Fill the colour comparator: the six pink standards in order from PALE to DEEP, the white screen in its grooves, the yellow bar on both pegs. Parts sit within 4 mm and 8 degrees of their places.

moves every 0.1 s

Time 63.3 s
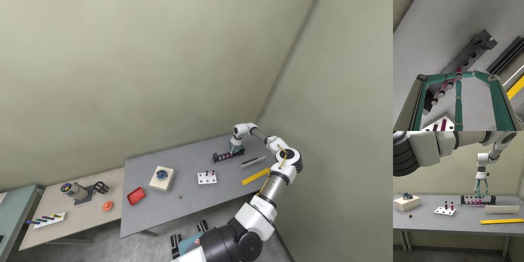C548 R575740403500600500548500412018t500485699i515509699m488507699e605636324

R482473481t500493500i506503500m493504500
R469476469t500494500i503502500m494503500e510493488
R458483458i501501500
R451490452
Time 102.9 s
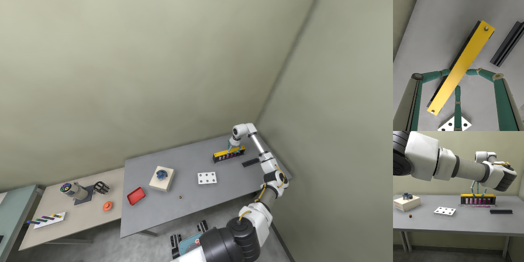C548 R571738403498600505531505405047t500468703i525514699m474513700e608683319

R500493498t500498500i502500500m497500500
R500484498t500497500i503501500m497501500
R501469493t500492498i508504500m493505500
R503456487t500490498i511507500m490508500
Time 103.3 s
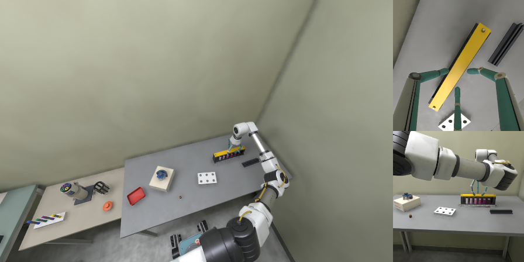C548 R571735403498600505531505405055t500464702i529515699m470514699e608682319

R505449478t500488498i514509500m487510500
R507449471t500487499i515510500m486510500e519474486
R507460472t500487499i514509500m486509500e519475485
R506473476i508505500m492505500
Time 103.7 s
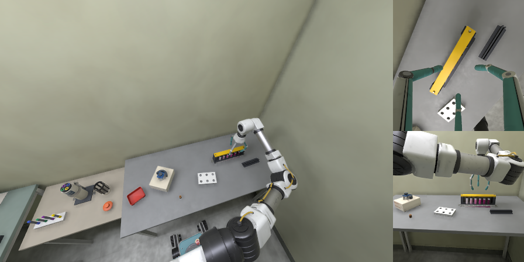C548 R574719395498600505531506405099t500445700i549528699m451528700e613675316

R503487485i502501500m498502500
hold
hold
hold
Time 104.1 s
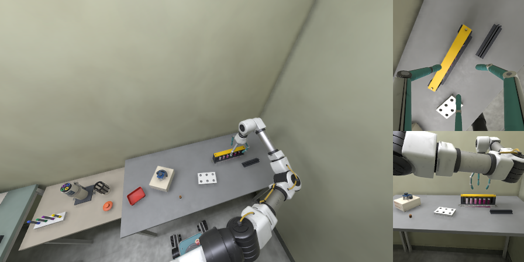C548 R574717392498600505531505405101t500444699i549528699m450529700e616672314

hold
hold
hold
hold
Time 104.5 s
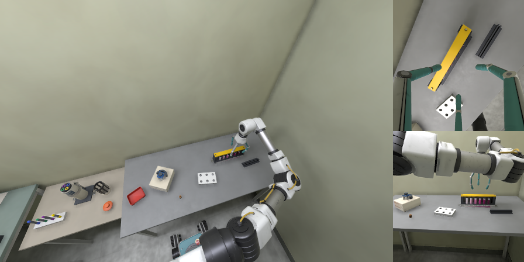C548 R574717392498600505531505405101t500444699i549528699m450529700e616672314

hold
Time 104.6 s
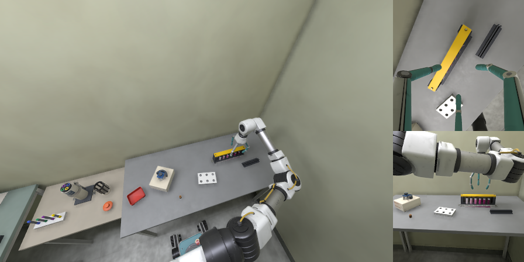C548 R574717392498600505531505405101t500444699i549528699m450529700e616672314

R500498499
hold
hold
R499499499
done
